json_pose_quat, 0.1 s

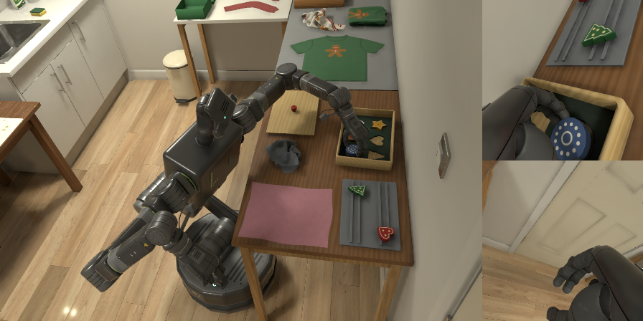R 388 -389 189, 0 0 -100, 100 8 0, 25, tips 15 26 125, 24 67 126, 6 67 125, -10 40 66, -21 39 59. L 493 404 39, 0 0 -100, -94 35 0, 51, tips 15 -12 124, 24 -78 125, 6 -78 125, -10 -42 56, -22 -42 51. Base. Camera 889 -725 1232, -47 52 -72, 82 55 -14
{"right": {"position": [0.388, -0.389, 0.189], "rotation": [0.000, 0.678, 0.735, -0.002], "gripper": 0.025, "thumb": [0.015, 0.026, 0.125], "index": [0.024, 0.067, 0.126], "middle": [0.006, 0.067, 0.125], "ring": [-0.010, 0.040, 0.066], "little": [-0.021, 0.039, 0.059]}, "left": {"position": [0.493, 0.404, 0.039], "rotation": [0.001, -0.572, 0.820, 0.000], "gripper": 0.051, "thumb": [0.015, -0.012, 0.124], "index": [0.024, -0.078, 0.125], "middle": [0.006, -0.078, 0.125], "ring": [-0.010, -0.042, 0.056], "little": [-0.022, -0.042, 0.051]}, "base": [0.000, 0.000, 0.000]}

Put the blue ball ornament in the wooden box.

{"right": {"rotation": [0.000, 0.678, 0.735, -0.001], "gripper": 0.026, "thumb": [0.015, 0.027, 0.124], "ring": [-0.010, 0.040, 0.065]}, "left": {"position": [0.493, 0.404, 0.034], "rotation": [0.002, -0.572, 0.820, 0.001], "gripper": 0.037, "thumb": [0.015, -0.027, 0.123], "index": [0.023, -0.071, 0.124], "middle": [0.006, -0.069, 0.123]}}
